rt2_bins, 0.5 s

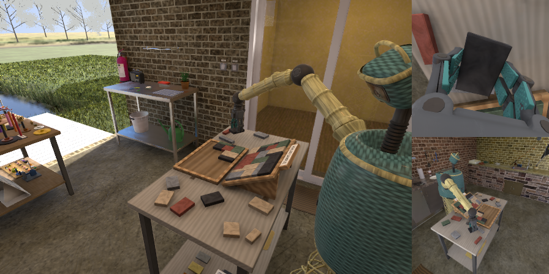R 842 -617 86, 1 0 -100, -87 49 -1, 65. Base. Camera 192 806 756, 49 -76 -43, -84 -54 -1

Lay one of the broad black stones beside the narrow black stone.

0 111 194 128 129 128 149 130 128 128 128
